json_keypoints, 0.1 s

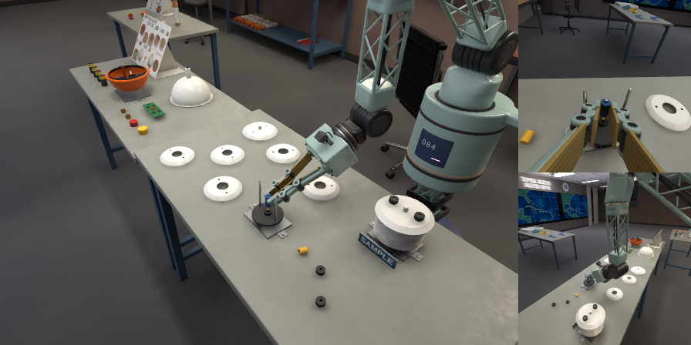R 831 -76 91, 79 -21 -57, -26 -97 0, 16. Camera 1276 478 729, -46 -64 -61, -81 58 -1
{"arm": {"points": [735.9, -50.6, 160.0, 835.6, -58.6, 91.2, 826.3, -93.5, 91.3]}}

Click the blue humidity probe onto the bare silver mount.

{"arm": {"points": [735.9, -50.7, 156.0, 833.5, -66.4, 87.3, 828.4, -85.7, 87.3]}}
